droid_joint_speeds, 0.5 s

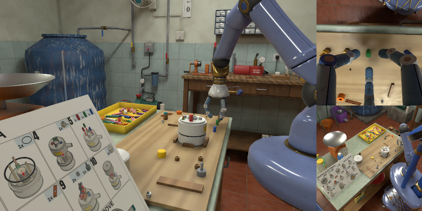R joints -5 35 -39 108 29 48 -129, 457 -192 59, -1 0 -100, 17 99 -1, 43, tips 0 -30 146, 26 15 146, -26 15 146. Torso joints 489. Base. Camera 18 804 371, 60 -76 -25, -78 -62 1

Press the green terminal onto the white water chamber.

[0.04, 0.05, 0.04, 0.00, 0.03, -0.05, -0.03, 0.81, 0.000, 0.020, 0.000, -0.018, -0.010, 0.000, 0.018, -0.010, 0.000, 0.000, 0.000, 0.000, 0.000]
